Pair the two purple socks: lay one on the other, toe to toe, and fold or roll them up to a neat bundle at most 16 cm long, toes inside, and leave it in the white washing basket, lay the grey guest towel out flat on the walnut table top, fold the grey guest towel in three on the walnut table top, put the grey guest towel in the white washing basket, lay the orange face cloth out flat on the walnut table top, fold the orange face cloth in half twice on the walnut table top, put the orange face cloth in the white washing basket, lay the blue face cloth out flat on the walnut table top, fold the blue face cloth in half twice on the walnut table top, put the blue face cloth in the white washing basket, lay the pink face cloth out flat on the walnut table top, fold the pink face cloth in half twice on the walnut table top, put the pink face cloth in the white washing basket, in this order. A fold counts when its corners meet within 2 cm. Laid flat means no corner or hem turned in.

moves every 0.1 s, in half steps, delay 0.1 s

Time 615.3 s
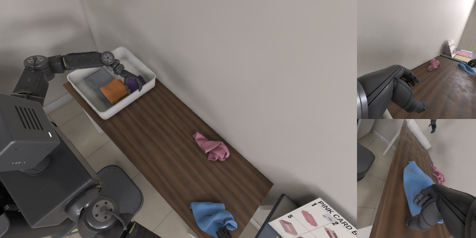C563 R586755217514599510476493597035t512515604i518563605m503563605r489564602l477566592e531671205 L467710392523567430404503472045t513489605i518433605m504432605r489431602l477430592e368675386

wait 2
R499506502t501499501 L500498497
Re498506493 Le499500502
Ri499501500e495506486 L500496497e498508503
Rt502500500e493508480 Le498516503
Re492512477 Le498524503
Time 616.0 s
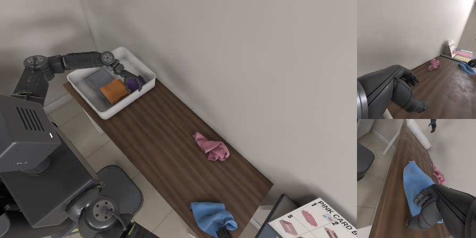C563 R586755217514599510476494597036t512515605i517564605m503563605r489564602l477566592e530671203 L467710392523567430404503472045t513489605i518433605m504432605r489431602l477430592e368676387

Ri500501500e491516476 Le498528503
Re488520476 L501498498e498530503
Re487522478 Le498528503
Re488524479 L501498498e499528504
Re489526482 L501500498e499526504
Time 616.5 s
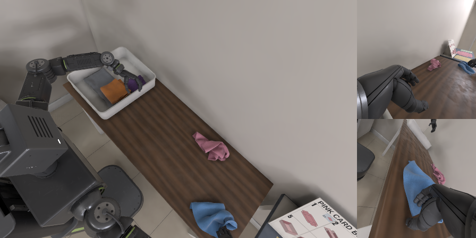C563 R586755217514599509476494597036t512515604i517564605m503563605r489564602l477566592e527674196 L467710392523567430404503472045t513489605i518433605m504432605r489431602l477430592e367682387

Ri501500500e491524486 Le500522503
R497508500
hold
hold
hold
R497508500501496498500
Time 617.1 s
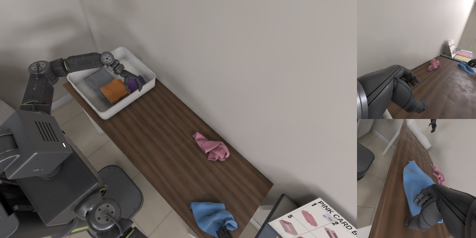C563 R586755217514599510476494597036t513515604i518564605m503563605r489564602l477566592e525676194 L467710392523567430404503472045t513489605i518433605m504432605r489431602l477430592e367685387

R497506500501492496500
R500506500500486490500
R500506500501482488500
R498506499501478488500
R498506499504476491500t498500501i500500501
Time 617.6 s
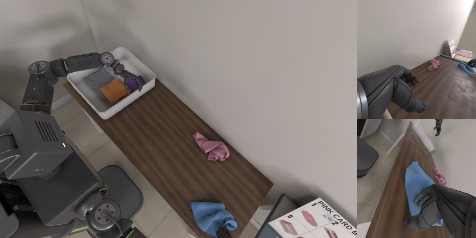C563 R586755217520597512465496593036t515515604i518564605m503563605r489564602l477566592e525676194 L467710392523567430404503472045t513489605i518433605m504432605r489431602l477430592e367685387

R501506498506476495500
R501508498508478499500
R503508500509484502500t497499500
R502510501507488500500t497499500
Rt496498500
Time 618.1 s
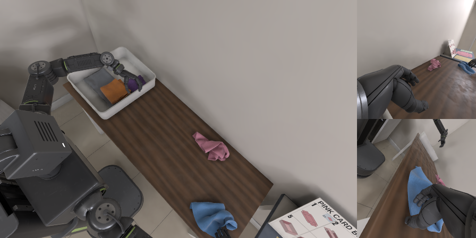C563 R586754217519596519453492588035t515516605i518564606m503563605r489564602l477566592e528679198 L467710392523567430404503472045t513489605i518433605m504432605r489431602l477430592e367685388

Rt496498500
Ri500499499 L501500498
R500508503502498501500t496497500
hold
Rt496497500
hold
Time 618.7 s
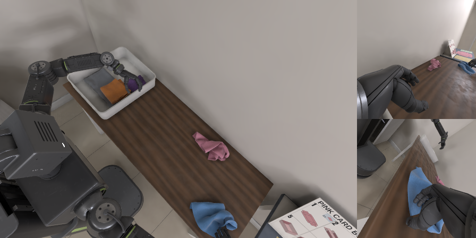C563 R586755217519596520452491587035t512516604i518563605m503563605r489564602l477566592e528679199 L467710392523567430404503472045t513489605i518433605m504432605r489431602l477430592e367685387

R500506500t498497500
R498502499
R500498500
R500494500502500501500t500496500
R503494502502506501500
R506494505500512500500t502500500
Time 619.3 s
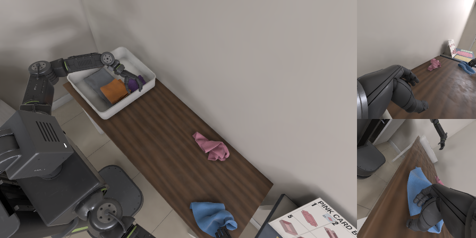C563 R587754218518596520454490588038t511512604i518563605m503563605r489564602l477566592e528679199 L468710392523567430404503472045t513489605i518433605m504432605r489431602l477430592e367685387

R508496506500516500500t502502500
R506498505500516500500
R504502501t501502500
R502506501
R500508500
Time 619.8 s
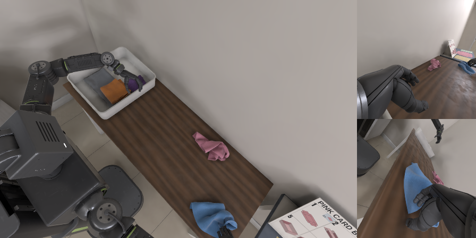C563 R589754218520596518461490592036t512515604i518563605m503563605r489564602l477566592e528679198 L467710392523567430404503472045t513489605i518433605m504432605r489431602l477430592e367685387

R497508500
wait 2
Ri500501501
Rt502501501
hold
Rt503501501l500499500
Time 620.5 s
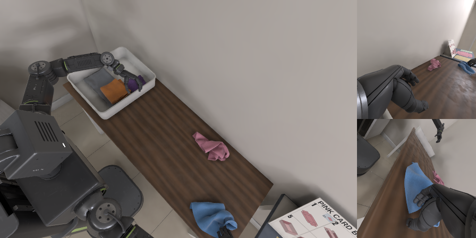C563 R588755218520596518462491592035t511515605i518563606m503563605r489564602l477565592e528679198 L467710392523567430404503472045t513489605i518433605m504432605r489431602l477430592e367685387

hold
R500508503t502501500i500498500r500498500l500498500
R499508504502500504500t502502500m500498500
Rt501504500i500497500m500497500r500498500l500498500
R498510506504498505500i500496499m500499499r500494500l500494500
Rt502510498i500494498m500498499r500494500l500494500
R497510508505500504500t502516497i500492498m500497499r500495500
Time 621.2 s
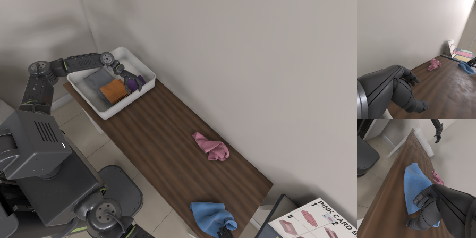C563 R588754218519597518462490592033t511515605i518559605m503561605r490558602l476559592e529680199 L467710392523567430404503472045t513489605i518433605m504432605r489431602l477430592e367685388

Rt502514498i500495499m500498500
R495506506506502502500t503512498i500496500m500498500l500499500
R494504505t503508499i500496500m500497500r500498500l500497500
R495504504504504501500t502507499i500496500m500496500r500497500l500496500
R495504504504504501500t501505499i500496500m500496500r500496500
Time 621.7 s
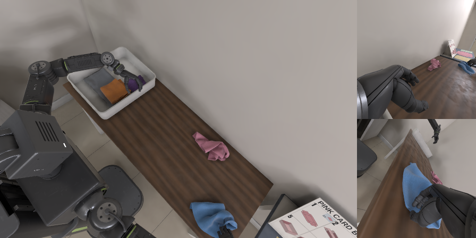C563 R588755220518596521464486592007t513533602i517550603m503556604r490553602l476555592e529680199 L467710392523567430404503472045t513489605i518433605m504432605r489431602l477430592e367685387

R496504502506504502500t501505499i500496500m500496500r500496500l501496500
R496504502505504504500i500496500r500496500
R498504503503504502500t501505498i500496499m500497499r500497500l500496500
R496504505503504502500i500496499m500497499r500497500
R496504505504504501500t501506498i500496499l500498500
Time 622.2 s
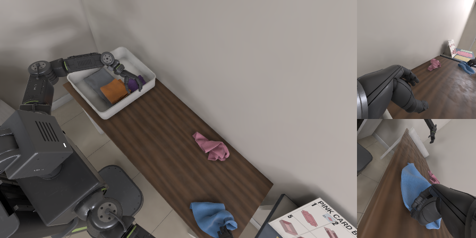C563 R588755221517596524467483593002t513534602i517547604m503551604r490548602l477550592e528680199 L467710392523567430404503472045t513489605i518433605m504432605r489431602l477430592e367685387

R495502504504504501500
R495502504503504500500m500499500r500499500l500499500
R496502505502504501500i500496499m500499500r500499500l500499500
R496502505502504501500t501506498l500499500
R496500505502504501500t501507498m500499500r500499500l500499500
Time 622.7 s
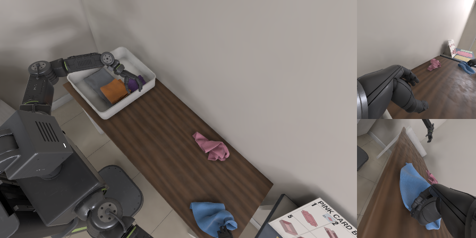C563 R587755222517595526470480593001t513535602i517547604m503549603r490546602l477548592e528680198 L467710392523567430404503472045t513489605i518433605m504432605r489431602l477430592e367685387

Ri500495499
R498500503m500499500r500499500l500499500
Rt501507498m500499500r500499500l500498500
R499502502501500498500i500495498m500498500r500498500
hold
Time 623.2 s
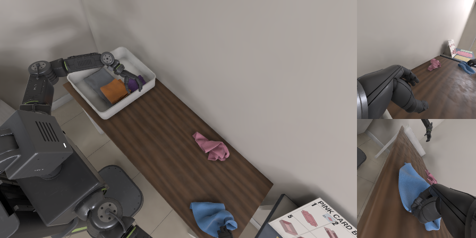C563 R587755222517595526471479594000t513539601i518545604m503547604r490545602l477546592e527679197 L467710392523567430404503472045t513489605i518433605m504432605r489431602l477430592e367685387

R497502500l500499500
R497502500500500500500t501505498i499495498m500499500r500499500
hold
hold
Ri500494498
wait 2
R497496500m500499500l500499500
R496490502
R496478505r500499500
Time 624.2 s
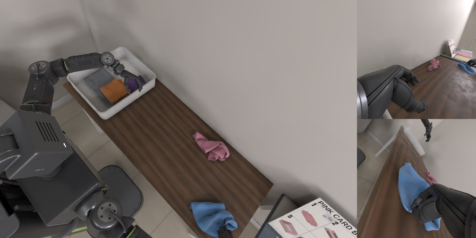C563 R587754223517595526472479594000t512539601i518545604m503546604r490543602l476544592e527679196 L467710392523567430404503472045t513489605i518433605m504432605r489431602l477430592e367685387

R494466508t502501500i499496499
R493458510t501497501i500499500m500501500
R491458508
R492466507t502500500i500498499
R496476505t502502500i499497499m500499500
